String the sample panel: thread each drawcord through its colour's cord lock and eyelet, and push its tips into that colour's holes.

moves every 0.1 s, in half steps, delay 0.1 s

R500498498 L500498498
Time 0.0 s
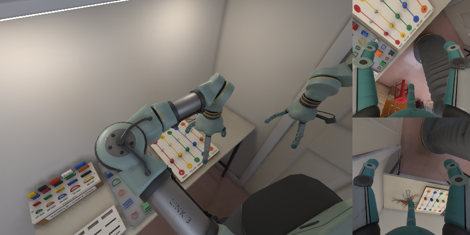C547 R615634357500600500408500461142t500418647i571541647m429541647e667531334 L525627336500600500592500539142t500582647i571459647m429459647e472570290

B502502504
B506506515
B512511530
B518517545
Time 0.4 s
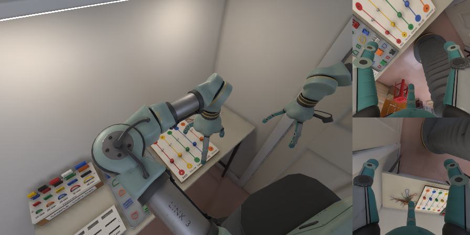C547 R612634358499600500409499459142t500418647i571541647m429541647e664531336 L522626335499600500591501541142t500582647i571459647m429459647e470570289

B523523557
B526527567
B528530573
B529531576
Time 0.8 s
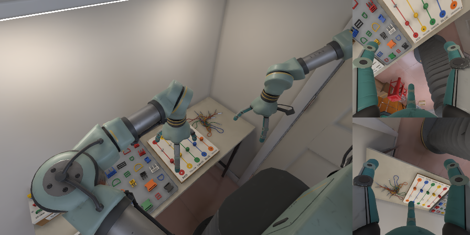C547 R578634365500600499417500444142t500418647i571541647m429541647e637531350 L493627327500600500583500556142t500582647i571459647m429459647e453571274

B529531575
R503496495 B527529571
B525525564
B521521554
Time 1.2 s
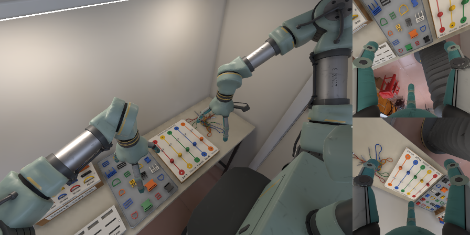C547 R537634364500600500431500428142t500418647i571541647m429541647e598531362 L462627309500600500569500572142t500582647i571459647m429459647e434570249

B516516541
B510510525
hold
hold
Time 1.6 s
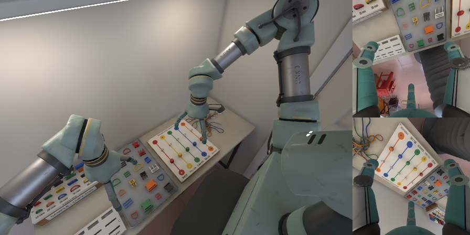C547 R517634360501600500439500421142t500418647i571541647m429541647e574531366 L448627298501600500561499579142t500582647i571459647m429459647e425570232

hold
hold
hold
hold
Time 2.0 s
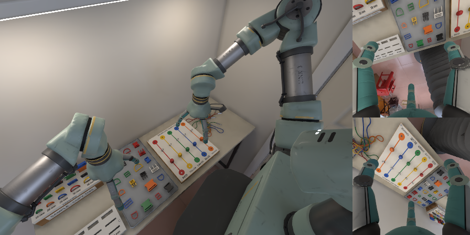C547 R519634361500600500439500421142t500418647i571541647m429541647e574531366 L450626299500600500561500579142t500582647i571459647m429459647e425570232

hold
hold
hold
hold
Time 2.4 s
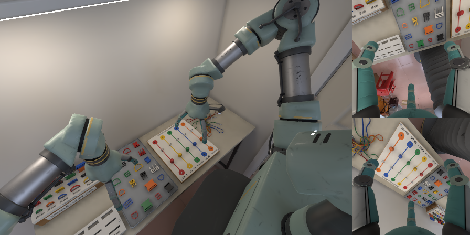C547 R518634360500600500439500421142t500418647i571541647m429541647e574531366 L449627298500600500561500579142t500582647i571459647m429459647e425570232

hold
L500498497
hold
hold
hold
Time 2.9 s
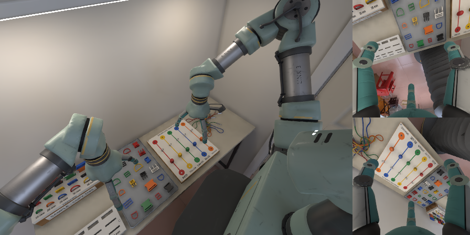C547 R518634361500600500439500421142t500418647i571541647m429541647e574531366 L449627298500600500561500579142t500582647i571459647m429459647e425570232

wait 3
L501498499
hold
hold
R526508511500508500500t500505500i496498500m504498500e523522522 L501498490
R553522523500518500500t500512500i490494500m510494500e556544543 L500498480
R581536536500528500500i490494500m510494500e593570559 L498498468
R596542544500534500500t500509499i491495499m509495499e606576551 L496496460
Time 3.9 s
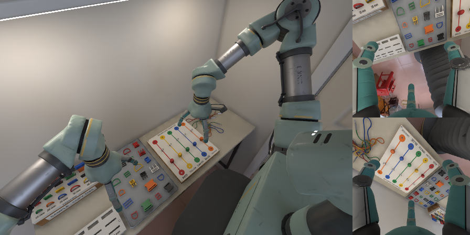C547 R522636362500600500435500424137t500424647i566538647m434538647e579534369 L449627297500600500561500579142t500582647i571459647m429459647e425571231

R602546550500536500500t500506500i491495500m509495500e608570534 L495496453
R602546550501536499500t500506500i490495500m510494500e602558517 L492496451
R599544547503536500500t500506500i490494500m510494500e595552505 L493498449
R594542543501534499500t500507500i490494500m510494500 L492498451
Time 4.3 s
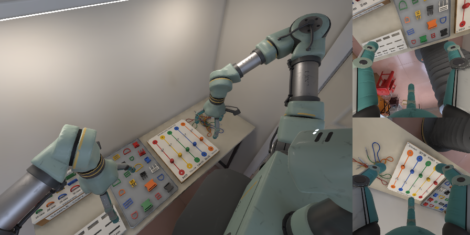C547 R539644371499600499420499440112t500434647i554531647m446531647e599547376 L448627290500600500561500579142t500582647i571459647m429459647e424571223

R577534535501528499500t500507500i490494500m510494500 L495498459
R557524527501520499500t500508500i490494500m510494500 L495498468
R533510515t500508500i490494496m510494496
Rt500509500i490494492m510494492 L498500490
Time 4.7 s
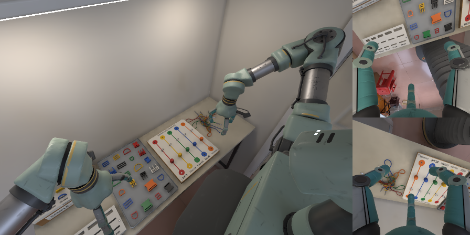C547 R554651378499600499411499455087t500443647i542525647m458524647e614555375 L447626283500600500561500579142t500582647i571459647m429459647e424571216

Rt500509500i489494488m511494488
Rt500511496i490494489m510494489
Rt500512492i491495493m509495493
Rt500512489i491495497m509495497
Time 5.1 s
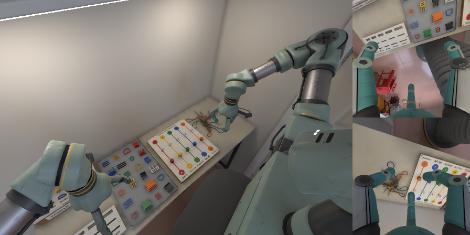C547 R555652379500600500410500457058t500455646i529517635m471516635e615555375 L446627282500600500561500579142t500582647i571459647m429459647e424571215

Rt500512489i490494499m510494499
Rt500510493i491494500m510495500 L501496496
R501494496t500507497i496497500m504498500 L501494496
Rt500505499i496498500m504498500
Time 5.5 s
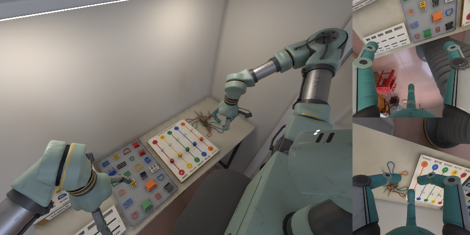C547 R556652379500600500410500456031t500470633i518510633m482510633e615555375 L447627282500600500561500579142t500582647i571459647m429459647e424571215

Rt500505500m502499500 L501496496
R503496497t500505500
Rt500507500
hold
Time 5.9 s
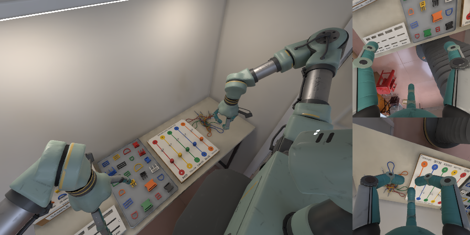C547 R556651379500600500410500456022t500477633i514508633m486509633e616555374 L447626281500600500561500579142t500582647i571459647m429459647e424571215

R501494499t500505500 L500496497
R500482497t500501499i497498498m503498498e494486503 L500484497e500488503
R500466497t500501500i501500500m499500500e494468503 L500468497e500470503
R500452497t500501500i501500500m499500500e493454504 L501452499e500454503
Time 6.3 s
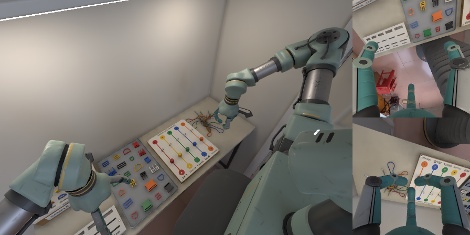C547 R556651379500600500410500457017t500483632i514508632m486508632e616554374 L447626281500600500561500579142t500582647i571459647m429459647e424571215

R501452499e493454504 L503452497e500454503
R503464497e493466504 L503464497e500466503
R503480497e494484503
L500494497
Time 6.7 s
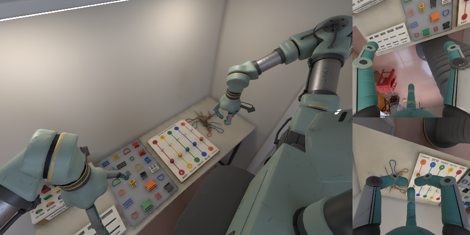C547 R556643379500600500410500456017t500483632i514508632m486508632e615546374 L447618281500600500561500579142t500582647i571459647m429459647e424563215

hold
hold
hold
hold
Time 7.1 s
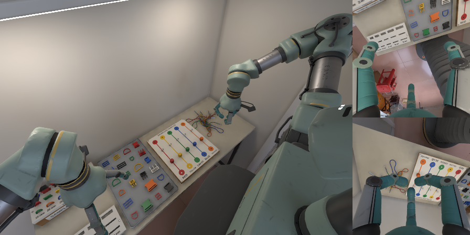C547 R556642379500600500410500456017t500484632i514508632m486508632e616546374 L447617281500600500561500579142t500582647i571459647m429459647e424562215

R501496499501502499500
R503496500
R507496501
R511494503501504501500e516510498
R517492505501506501500e524514495
